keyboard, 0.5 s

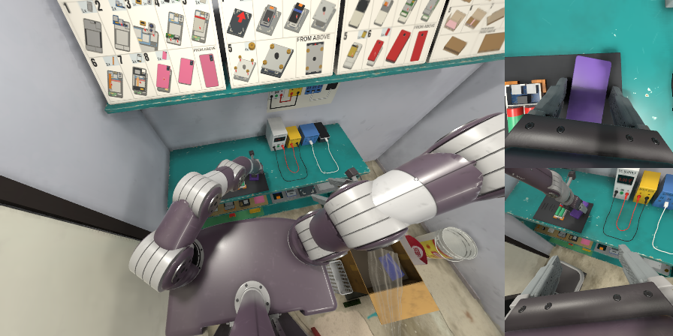R 277 602 268, -43 73 53, 76 -3 65, 94. L 10 900 525, 1 91 42, 100 0 -2, 70. Base. Camera 928, 0 85 52, 100 0 0

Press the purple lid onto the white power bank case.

L> s1 x25
